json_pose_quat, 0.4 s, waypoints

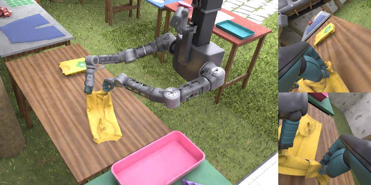R 685 -249 134, 15 -7 -99, 46 89 1, 0, tips 15 37 125, 21 53 126, 5 52 127, -13 47 121. L 555 -217 130, 16 -18 -97, -9 98 -19, 0, tips 16 -46 124, 16 -61 124, 4 -50 126, -12 -50 122. Base. Camera 1201 1122 1335, -43 -64 -63, -85 52 6
{"right": {"position": [0.685, -0.249, 0.134], "rotation": [0.084, 0.236, 0.968, -0.018], "gripper": 0.000, "thumb": [0.015, 0.037, 0.125], "index": [0.021, 0.053, 0.126], "middle": [0.005, 0.052, 0.127], "ring": [-0.013, 0.047, 0.121]}, "left": {"position": [0.555, -0.217, 0.130], "rotation": [0.074, -0.053, 0.991, -0.094], "gripper": 0.000, "thumb": [0.016, -0.046, 0.124], "index": [0.016, -0.061, 0.124], "middle": [0.004, -0.050, 0.126], "ring": [-0.012, -0.050, 0.122]}, "base": [0.000, 0.000, 0.000]}

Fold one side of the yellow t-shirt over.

{"right": {"position": [0.694, -0.205, 0.160], "rotation": [0.093, 0.236, 0.967, -0.020], "thumb": [0.022, 0.083, 0.099], "index": [0.019, 0.025, 0.112], "middle": [0.005, 0.035, 0.117], "ring": [-0.013, 0.047, 0.122]}, "left": {"position": [0.565, -0.171, 0.157], "rotation": [0.075, -0.051, 0.989, -0.117], "thumb": [0.021, -0.084, 0.098], "index": [0.020, -0.039, 0.115], "middle": [0.005, -0.036, 0.117]}}
